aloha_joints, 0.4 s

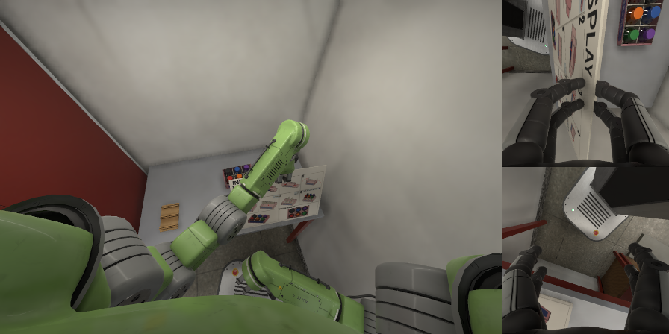R joints -75 -51 46 100 141 116 81, 133 -8 76, 0 0 -100, -71 71 0, 126, tips 18 -71 147, 18 71 147, -18 71 147, -18 -71 146. L joints -34 2 68 43 118 147 -7, 482 -62 260, 4 2 -100, 94 33 4, 0, tips 19 8 145, 18 -8 144, -18 -9 144, -18 6 146. Torso joints 828. Base. Camera 103 8 863, 56 8 -82, 13 -99 0
[-0.592, 0.037, 1.188, 0.756, 2.068, 2.563, -0.119, 0.00, 0.019, 0.008, 0.145, 0.018, -0.008, 0.144, -0.018, -0.009, 0.144, -0.018, 0.006, 0.146, -1.305, -0.894, 0.798, 1.748, 2.465, 2.023, 1.416, 1.00, 0.018, -0.071, 0.147, 0.018, 0.071, 0.147, -0.018, 0.071, 0.147, -0.018, -0.071, 0.146, 0.828, 0.000, 0.000, 0.000]

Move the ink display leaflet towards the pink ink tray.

[-0.538, 0.129, 1.086, 0.727, 2.135, 2.515, -0.116, 0.00, 0.019, -0.005, 0.138, 0.018, 0.011, 0.133, -0.018, 0.016, 0.129, -0.018, -0.019, 0.131, -1.305, -0.894, 0.798, 1.749, 2.466, 2.023, 1.416, 1.00, 0.018, -0.071, 0.147, 0.018, 0.070, 0.147, -0.018, 0.070, 0.147, -0.018, -0.071, 0.146, 0.828, 0.000, 0.000, 0.000]
